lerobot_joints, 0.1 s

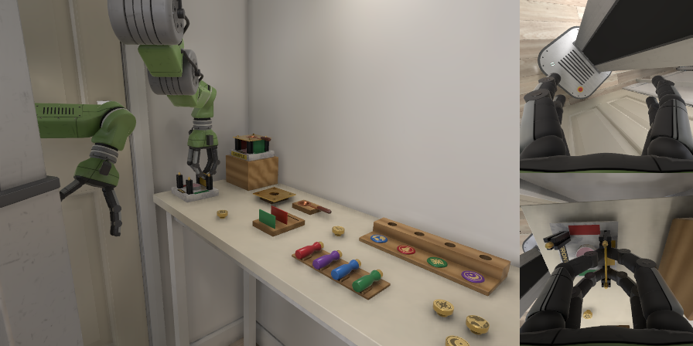R joints -17 11 34 40 32 -103 83, 533 -55 62, -1 0 -100, 83 -55 -1, 0, tips 18 -7 146, 18 6 146, -18 5 146, -18 -7 146. L joints -46 -27 19 95 148 141 135, 115 31 50, -53 2 -85, -65 64 41, 126, tips 18 74 147, 18 -74 147, -18 -74 147, -18 74 147. Torso joints 832. Base. Camera -425 -572 370, 91 31 -27, 32 -95 1
{"right_j1.pos": -17.3, "right_j2.pos": 10.7, "right_j3.pos": 33.9, "right_j4.pos": 40.1, "right_j5.pos": 32.2, "right_j6.pos": -102.7, "right_j7.pos": 82.8, "right_grip.pos": 0, "right_thumb_x.pos": 18.4, "right_thumb_y.pos": -6.6, "right_thumb_z.pos": 145.7, "right_index_x.pos": 18.4, "right_index_y.pos": 5.8, "right_index_z.pos": 145.9, "right_middle_x.pos": -18.4, "right_middle_y.pos": 5.4, "right_middle_z.pos": 146.2, "right_ring_x.pos": -18.4, "right_ring_y.pos": -7.0, "right_ring_z.pos": 146.0, "left_j1.pos": -46.0, "left_j2.pos": -27.2, "left_j3.pos": 19.3, "left_j4.pos": 94.9, "left_j5.pos": 148.2, "left_j6.pos": 140.8, "left_j7.pos": 134.9, "left_grip.pos": 100, "left_thumb_x.pos": 18.4, "left_thumb_y.pos": 74.0, "left_thumb_z.pos": 146.6, "left_index_x.pos": 18.4, "left_index_y.pos": -74.1, "left_index_z.pos": 146.5, "left_middle_x.pos": -18.4, "left_middle_y.pos": -74.1, "left_middle_z.pos": 146.5, "left_ring_x.pos": -18.4, "left_ring_y.pos": 74.1, "left_ring_z.pos": 146.5, "t1.pos": 831.8, "forward.pos": 0.0, "left.pos": 0.0, "turn_left.pos": 0.0}

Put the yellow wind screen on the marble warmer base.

{"right_j1.pos": -17.3, "right_j2.pos": 10.7, "right_j3.pos": 33.4, "right_j4.pos": 40.1, "right_j5.pos": 31.8, "right_j6.pos": -101.7, "right_j7.pos": 82.4, "right_grip.pos": 0, "right_thumb_x.pos": 18.4, "right_thumb_y.pos": 16.3, "right_thumb_z.pos": 131.5, "right_index_x.pos": 18.4, "right_index_y.pos": -26.8, "right_index_z.pos": 123.5, "right_middle_x.pos": -18.4, "right_middle_y.pos": -28.9, "right_middle_z.pos": 122.5, "right_ring_x.pos": -18.4, "right_ring_y.pos": 27.2, "right_ring_z.pos": 123.4, "left_j1.pos": -46.0, "left_j2.pos": -27.2, "left_j3.pos": 19.3, "left_j4.pos": 94.9, "left_j5.pos": 148.2, "left_j6.pos": 140.8, "left_j7.pos": 134.9, "left_grip.pos": 100, "left_thumb_x.pos": 18.4, "left_thumb_y.pos": 74.0, "left_thumb_z.pos": 146.6, "left_index_x.pos": 18.4, "left_index_y.pos": -74.1, "left_index_z.pos": 146.5, "left_middle_x.pos": -18.4, "left_middle_y.pos": -74.1, "left_middle_z.pos": 146.5, "left_ring_x.pos": -18.4, "left_ring_y.pos": 74.1, "left_ring_z.pos": 146.5, "t1.pos": 831.8, "forward.pos": 0.0, "left.pos": -0.1, "turn_left.pos": 0.0}
